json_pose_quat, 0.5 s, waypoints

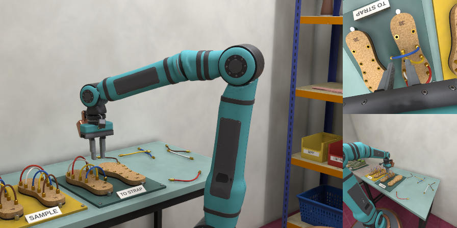R 454 209 121, -6 1 -100, 4 100 1, 24. Camera -980 1003 627, 77 -61 -21, -62 -79 1
{"arm": {"position": [0.454, 0.209, 0.121], "rotation": [0.031, -0.020, -0.999, -0.003], "gripper": 0.024}}

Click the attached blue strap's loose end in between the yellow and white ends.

{"arm": {"position": [0.461, 0.181, 0.104], "rotation": [-0.051, -0.454, -0.889, 0.024]}}
